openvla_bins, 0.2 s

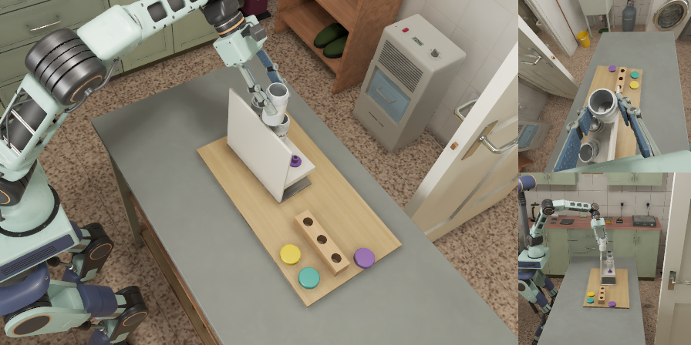R 37 -168 1080, 50 72 47, -51 69 -52, 50. Base. Camera 1142, 8 -55 -83

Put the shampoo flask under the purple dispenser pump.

155 138 146 126 138 143 74 128 128 128
